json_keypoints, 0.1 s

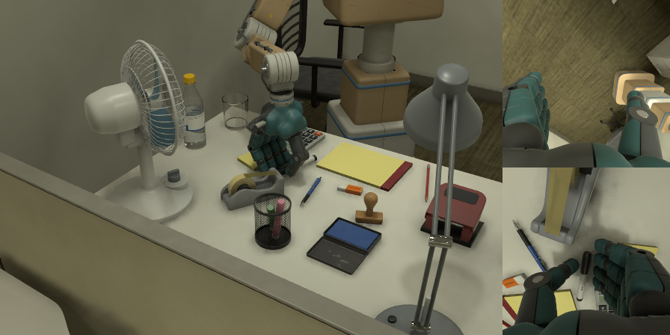R 482 -432 31, 3 1 -100, -83 -55 -3, 28, tips 0 -28 180, 43 26 184, 14 26 184, -14 26 184, -43 26 184. L 467 701 420, 3 0 -100, 0 -100 0, 156, tips 0 97 180, 43 -93 183, 14 -93 183, -14 -93 183, -43 -93 183. Camera 1710 -717 815, -84 14 -53, 18 98 -3
{"right": {"points": [479.2, -433.8, 150.8, 502.5, -419.0, 31.5, 462.3, -445.6, 30.1], "thumb": [0.0, -28.2, 180.1], "index": [42.7, 25.8, 183.7], "middle": [14.2, 25.8, 183.7], "ring": [-14.2, 25.8, 183.7], "little": [-42.7, 25.8, 183.7]}, "left": {"points": [463.1, 700.9, 539.8, 466.3, 612.4, 420.0, 466.9, 788.8, 419.7], "thumb": [0.0, 96.6, 180.2], "index": [42.7, -93.4, 183.4], "middle": [14.2, -93.4, 183.4], "ring": [-14.2, -93.4, 183.4], "little": [-42.7, -93.4, 183.4]}}

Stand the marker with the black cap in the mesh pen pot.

{"right": {"points": [485.9, -440.8, 150.9, 506.6, -423.2, 31.4, 469.7, -455.9, 30.4], "thumb": [0.0, -28.4, 180.0], "index": [42.7, 25.6, 183.6], "middle": [14.2, 26.2, 183.6], "ring": [-14.2, 25.5, 183.6], "little": [-42.7, 25.6, 183.6]}, "left": {"points": [463.0, 700.8, 539.8, 466.1, 612.3, 420.1, 466.8, 788.7, 419.7]}}
